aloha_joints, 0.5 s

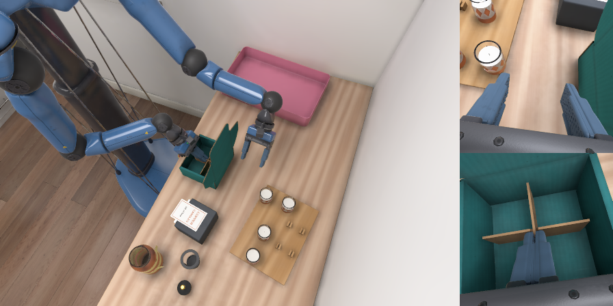R joints -41 -14 109 -29 -66 -131, 423 -47 55, 64 -2 -77, -4 -100 0, 1. L joints -8 35 56 44 -87 91, 624 -14 131, -3 -69 -72, -100 8 -4, 66. Torso joints 736. Base. Camera 791 -466 1123, -23 40 -89, 92 40 -6
[-0.134, 0.609, 0.976, 0.764, -1.515, 1.590, 0.70, -0.715, -0.251, 1.895, -0.503, -1.148, -2.292, 0.01, 0.736, 0.000, 0.000, 0.000]

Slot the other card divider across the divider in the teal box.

[-0.134, 0.608, 0.981, 0.764, -1.518, 1.592, 0.70, -0.717, -0.258, 1.906, -0.504, -1.152, -2.292, 0.17, 0.736, 0.000, 0.000, 0.000]
